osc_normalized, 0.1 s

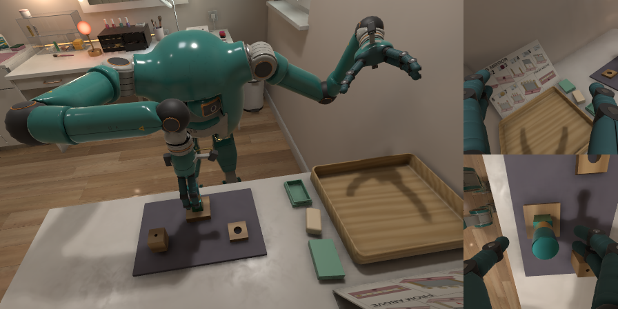R 447 -55 106, 2 0 -100, 100 -7 2, 85, tips 0 -52 145, 12 51 147, -12 51 147. L 408 438 333, 88 -41 -22, -47 -79 -40, 126, tips 0 75 145, 12 -74 147, -12 -74 147. Base. Camera 880 5 604, -74 10 -67, 18 98 -6

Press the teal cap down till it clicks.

[-0.048, -0.026, 0.132, 0.028, -0.062, 0.000, -0.36, 0.000, 0.000, 0.000, 0.000, 0.000, 0.000, 0.000, 0.000, 0.000, 0.000, 0.000, 0.000, 0.000, 0.000, 0.000, -1.00, 0.000, 0.000, 0.000, 0.000, 0.000, 0.000, 0.000, 0.000, 0.000, 0.000, 0.000, 0.000]
